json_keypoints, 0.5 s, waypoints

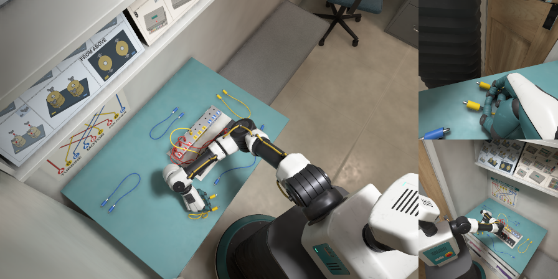R 188 -375 -3, -51 15 -85, 29 96 0, 0, tips 19 37 105, 21 48 106, 7 43 69, -10 40 62, -21 39 56. Base. Camera 390 -174 1272, -26 -31 -91, -84 55 5
{"arm": {"points": [248.8, -393.4, 98.4, 184.9, -384.9, -3.3, 190.6, -365.8, -3.4], "thumb": [19.3, 37.0, 104.8], "index": [21.0, 48.0, 106.5], "middle": [6.5, 43.3, 69.4], "ring": [-10.0, 40.1, 62.4], "little": [-20.7, 39.3, 55.8]}, "base": [0.0, 0.0, 0.000]}

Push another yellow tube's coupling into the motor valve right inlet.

{"arm": {"points": [248.1, -392.5, 99.3, 182.4, -389.2, -2.3, 191.5, -359.0, -2.3], "thumb": [17.0, 27.0, 106.1], "index": [17.4, 66.8, 107.6], "middle": [6.5, 43.2, 73.9], "ring": [-9.9, 40.6, 65.3], "little": [-21.1, 38.3, 58.4]}}
